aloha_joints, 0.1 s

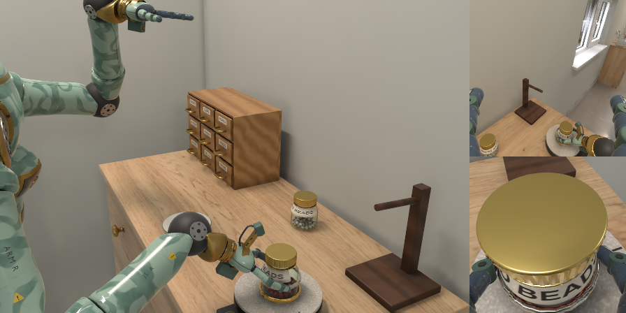R joints 7 35 -9 115 2 -63 131, 449 -280 68, 81 -22 -55, -26 -97 0, 62, tips 0 -37 96, 0 36 97. L joints 74 23 -23 124 63 -75 116, 385 -4 461, 58 -81 -12, -81 -59 4, 83, tips 0 50 96, 0 -49 97. Torso joints 412. Camera 107 -806 520, 42 83 -36, 89 -45 0
[1.288, 0.401, -0.409, 2.166, 1.094, -1.309, 2.031, 1.00, 0.000, 0.050, 0.096, 0.000, -0.049, 0.097, 0.120, 0.615, -0.162, 2.012, 0.043, -1.099, 2.285, 0.75, 0.000, -0.037, 0.096, 0.000, 0.036, 0.097, 0.412]

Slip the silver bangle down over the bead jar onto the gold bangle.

[1.288, 0.401, -0.409, 2.166, 1.093, -1.309, 2.031, 1.00, 0.000, 0.050, 0.096, 0.000, -0.049, 0.097, 0.105, 0.599, -0.167, 1.980, 0.020, -1.057, 2.288, 0.57, 0.000, -0.003, 0.089, 0.000, -0.011, 0.079, 0.412]
